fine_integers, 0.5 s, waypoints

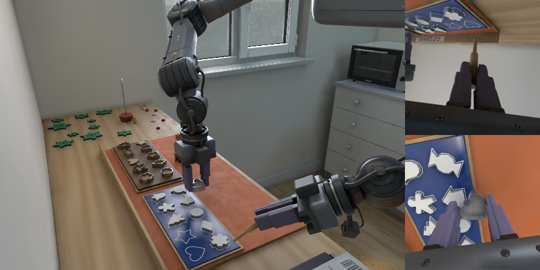R 429 -142 67, -1 0 -100, -100 0 1, 38. L 428 125 131, 67 -58 -46, 66 75 1, 11. Base. Camera 744 485 499, -44 -81 -39, -88 48 -3
42921,-14206,6678,22213,-22135,-121,3800,42828,12496,13130,7338,19461,-4374,1094,0,0,0

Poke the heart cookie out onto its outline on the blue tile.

49574,-1905,6595,27803,-14574,-38,2803,43411,11202,12773,7366,19456,-4389,0,-9,-15,0
